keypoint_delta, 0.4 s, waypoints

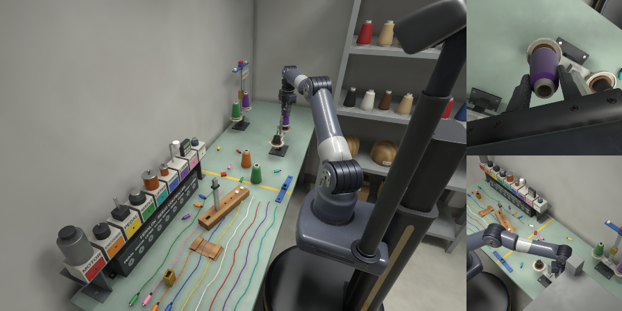R 284 623 1324, -1 100 0, 37 0 -93, 41. Base. Camera 830, -1 57 82, 100 2 0

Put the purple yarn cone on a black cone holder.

R500521499502500496498500506
